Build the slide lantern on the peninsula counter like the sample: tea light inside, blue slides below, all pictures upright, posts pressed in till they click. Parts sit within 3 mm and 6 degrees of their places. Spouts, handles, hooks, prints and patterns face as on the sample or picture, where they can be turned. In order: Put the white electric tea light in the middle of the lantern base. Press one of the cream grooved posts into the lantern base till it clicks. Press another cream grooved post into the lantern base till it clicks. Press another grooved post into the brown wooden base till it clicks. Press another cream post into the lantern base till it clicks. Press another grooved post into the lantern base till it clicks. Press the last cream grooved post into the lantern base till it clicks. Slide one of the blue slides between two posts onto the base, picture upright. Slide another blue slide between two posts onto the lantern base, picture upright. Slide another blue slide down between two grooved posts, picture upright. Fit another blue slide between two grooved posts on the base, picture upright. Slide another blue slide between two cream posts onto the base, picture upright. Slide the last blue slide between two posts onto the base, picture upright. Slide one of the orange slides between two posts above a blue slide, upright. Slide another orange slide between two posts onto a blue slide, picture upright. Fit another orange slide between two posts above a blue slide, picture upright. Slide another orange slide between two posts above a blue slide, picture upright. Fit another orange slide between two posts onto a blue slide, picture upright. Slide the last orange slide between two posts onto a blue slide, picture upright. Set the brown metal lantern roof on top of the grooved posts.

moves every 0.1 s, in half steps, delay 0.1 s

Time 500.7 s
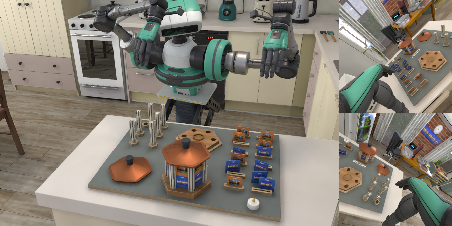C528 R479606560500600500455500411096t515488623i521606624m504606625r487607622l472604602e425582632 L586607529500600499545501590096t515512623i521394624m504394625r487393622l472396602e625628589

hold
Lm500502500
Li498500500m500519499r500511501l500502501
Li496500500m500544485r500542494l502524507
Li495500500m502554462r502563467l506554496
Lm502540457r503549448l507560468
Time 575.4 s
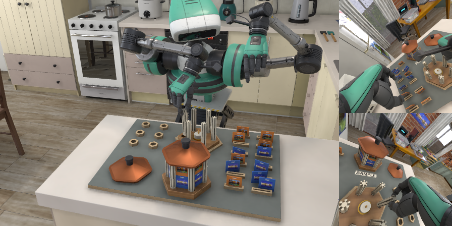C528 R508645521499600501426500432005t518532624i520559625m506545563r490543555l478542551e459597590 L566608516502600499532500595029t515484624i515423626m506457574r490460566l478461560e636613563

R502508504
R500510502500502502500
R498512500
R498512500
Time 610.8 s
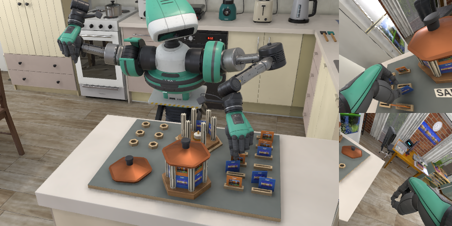C528 R399610574500600500461500408000t513540623i519550625m506544568r490541560l478540555e376616652 L549658469502599489484512598004t515467624i516439626m506457574r490460566l478461559e599609564

L500524500500506502500t500497500i501505500
L500530502t500495500i501507500
L500524502i501507499
L500516502t499495500i500506499
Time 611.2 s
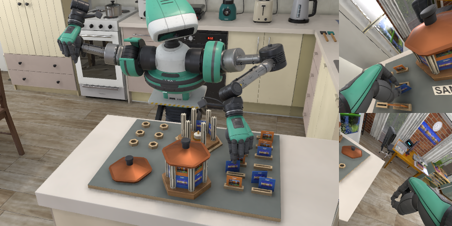C528 R399610574500600500461500408000t513540623i519550625m506544568r490541560l478540555e376616652 L549663469501599489486511598000t516463624i516445626m506457574r490460566l478461559e600611564

Lt499495500
Lt500499499i500502499
Lt501495498i501506498m500500498r500500498l501500499
Li501507497m500500497r500500497l501500497
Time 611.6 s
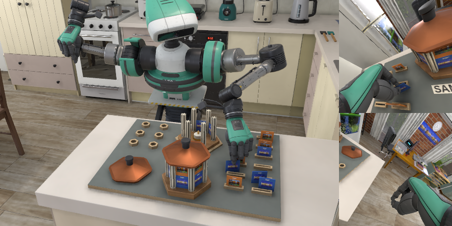C528 R399610574500600500461500408000t513540623i519550625m506544568r490541560l478540555e376616652 L549663470501599489486511598000t515462624i516447625m506457574r490460566l479461559e600611564

Lt501494498m500500497r500500497
Ri500497499 Li501506498m500500497r500500497l500500497
L498486500500502500500m500500497r500500497
L496462502500504498500m500500497r500500497l500500498
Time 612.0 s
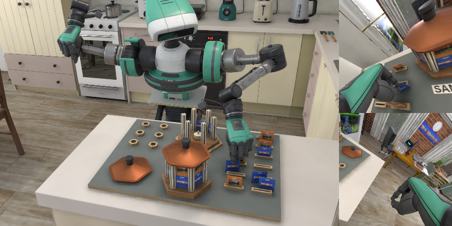C528 R399610574500600500461500408000t513540623i519550625m506544568r490541560l478540555e376616652 L548663470501599489486511598000t515461624i517448625m507457570r490460562l479461556e600611564

L486436516500508496500
L468422536501514494500m500500497r500499498l500499498
L452418556501518492500e504478514
L444426569501518492500
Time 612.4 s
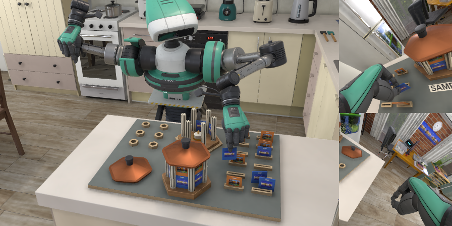C528 R399610574500600500461500408000t513540623i519550625m506544568r490541560l478540555e376616652 L544651474503599489494511599000t515462624i517448625m507457567r490459559l479460554e600608566

L438436576499518492500m500499499r499499499l500499499
L435442578499518492500
L435446578499518492500
L433448580501518492500
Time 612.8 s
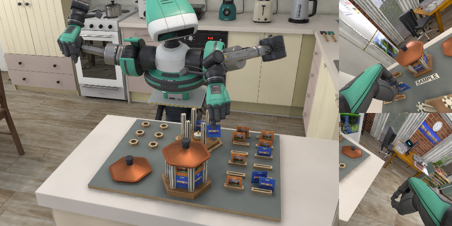C528 R399610574500600500461500408000t513540623i519550625m506544568r490541560l478540555e376616652 L532638489508599487507513599000t515462624i517448625m507456565r490458558l478459553e600603568

L438456576501516492500
L449466562501514494500
L465486542500510498500e490490499
L482504522e498502496
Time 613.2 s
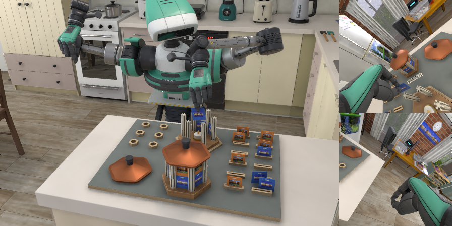C528 R399610574500600500461500408000t513540623i519550625m506544568r490541560l478540555e376616652 L521630503512598486518512598000t515462624i517448625m507456565r490458558l478459553e597596570

L495514507
L500508500502500500500
hold
hold
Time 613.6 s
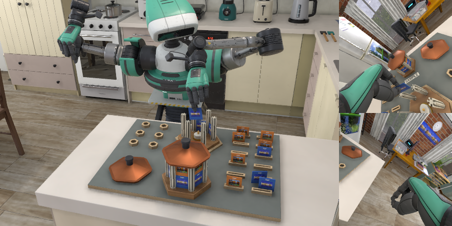C528 R399610574500600500461500408000t513540623i519550625m506544568r490541560l478540555e376616652 L519632505511598486519512597000t515462624i517448625m507456565r490458558l478459553e597596569

hold
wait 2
L500504500502500500500
L498508498504500498500
L498512498
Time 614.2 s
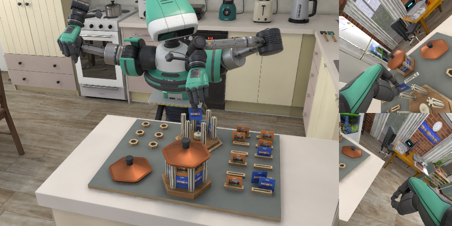C528 R399610574500600500461500408000t513540623i519550625m506544568r490541560l478540555e376616652 L519632505512598487519511598000t515462624i517448625m507456565r490458558l478459553e596596569

L500512500
L500508500
L496504502
L498504502502500504500
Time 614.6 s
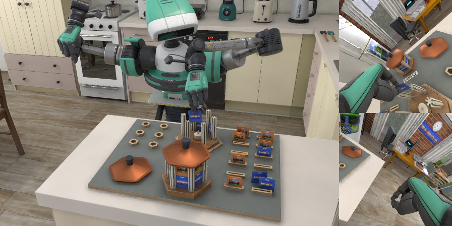C528 R399610574500600500461500408000t513540623i519550625m506544568r490541560l478540555e376616652 L519634504513598488519510598000t515462624i517448625m507456565r490458558l478459553e596596568

L502508500503500508500
L506510497503500510500
L506510499503500508500
L506510499501500506500
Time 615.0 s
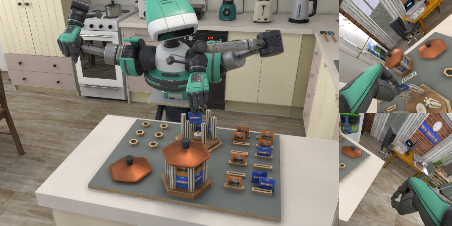C528 R399610574500600500461500408000t513540623i519550625m506544568r490541560l478540555e376616652 L519636504508599489519509598000t515462624i517448625m507456565r490458558l478459553e597598569

L506510499
L506508499
L504504500
hold
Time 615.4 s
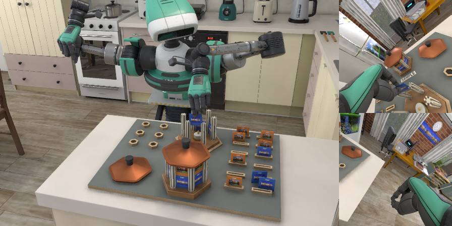C528 R399610574500600500461500408000t513540623i519550625m506544568r490541560l478540555e376616652 L520638504506599489518509598000t515462624i517448625m507456565r490458558l478459553e599600569

hold
L498508500503502492500
L496518498504502483500
L494528499507502473500
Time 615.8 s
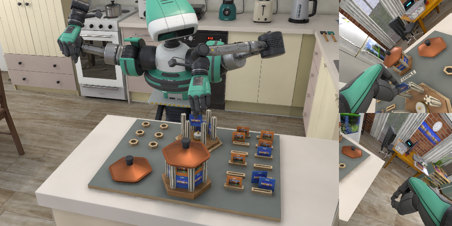C528 R399610574500600500461500408000t513540623i519550625m506544568r490541560l478540555e376616652 L520640504511599491520507598000t515462624i517448625m507456565r490458558l478459553e597598568

L494534499508502465500
L494538501508502461500
L494540501508502463500
L494540501507502471500e457496477
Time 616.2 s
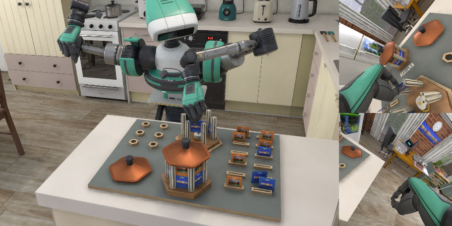C528 R399610574500600500461500408000t513540623i519550625m506544568r490541560l478540555e376616652 L520647504535594496521496598000t515462624i517448625m507456565r490458558l478459553e586594563

L496540500504502481500
L500542500501502492500
L500540500t501495499i501504499
L500532500t500498500i500501500
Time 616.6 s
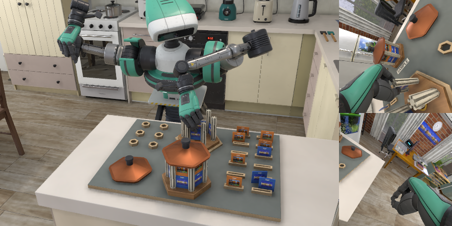C528 R399610574500600500461500408000t513540623i519550625m506544568r490541560l478540555e376616652 L519654504543590498522492597000t515462624i517448625m507456565r490458558l478459553e582595560

L500522500500500500500t500501500i500499500
L500510500t500501500
Lt500502499i500498499
Lt500502500i500497500
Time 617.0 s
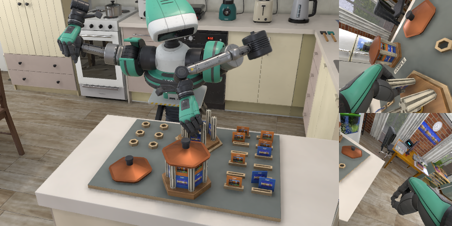C528 R399610574500600500461500408000t513540623i519550625m506544568r490541560l478540555e376616652 L519658504543590498522492597000t515463625i517446626m507456565r490458558l478459553e582596559

Lt500504500i499496500
Lt500502500
hold
L500488500
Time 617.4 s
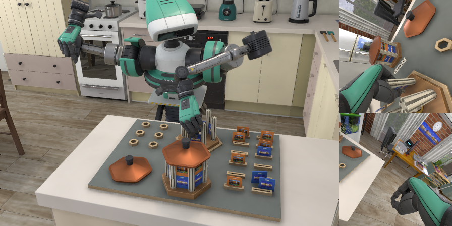C528 R399610574500600500461500408000t513540623i519550625m506544568r490541560l478540555e376616652 L519658504543590498522492597002t515466624i516443625m507456565r490458558l478459553e582596559

L500468500
Ri500498499 L500446500i500498500m500500501r500500501l500500501
L500434500i500497500m500500502r500502503
L504432500t500501500r501503504l501503503
